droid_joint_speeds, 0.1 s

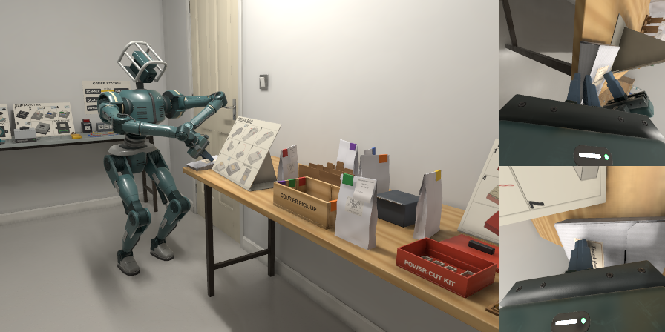R joints 78 19 -88 62 -68 46 -135, 609 25 45, 19 69 -70, -18 -67 -72, 0. L joints 99 27 -125 120 -156 68 11, 499 75 40, 77 -11 -63, 58 -29 76, 7. Torso joints 279. Base. Camera 2014 -1220 435, -66 72 -22, 74 67 0

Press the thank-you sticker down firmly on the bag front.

[0.10, 0.11, -0.01, 0.18, -0.01, 0.03, 0.13, 1.00, 0.47, 0.03, 0.02, 0.30, 0.39, 0.05, 0.00, 0.75, -0.001, 0.000, 0.000, 0.00]
